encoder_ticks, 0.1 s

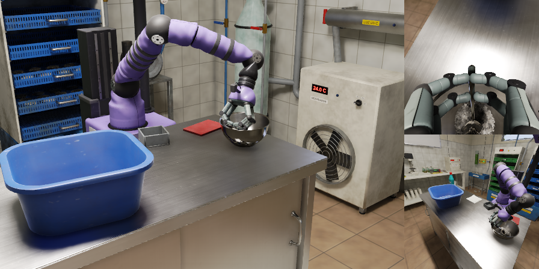R joints 7 46 57 91 -65 87 -135, 568 132 82, 19 -49 -85, -94 -35 0, 0, tips 18 -10 129, 18 5 128, -18 11 131, -18 -9 130. Torso joints 512. Camera 1688 -857 619, -75 57 -35, 61 79 -1
2128,2569,2697,3088,1304,3043,512,0,18,-10,129,18,5,128,-18,11,131,-18,-9,130,512

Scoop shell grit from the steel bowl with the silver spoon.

2128,2569,2698,3090,1304,3043,514,0,18,-9,129,18,4,127,-18,4,127,-18,-5,128,512
